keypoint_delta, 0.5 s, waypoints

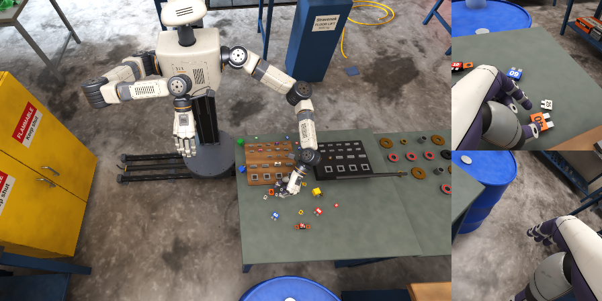R -159 799 509, 0 100 0, 5 0 -100, 96, tips 15 -12 123, 21 106 124, 4 106 125, -13 107 122, -28 104 102. L 194 1101 420, -65 76 2, 4 1 100, 10, tips 15 -29 124, 15 -64 125, 6 -44 74, -10 -40 66, -21 -39 60. Base. Camera 2019, -3 86 50, 100 4 0

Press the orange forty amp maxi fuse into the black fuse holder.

R500500500 L488520501500500506500500498i500499500m500500499r500500500l500500500 B500501500
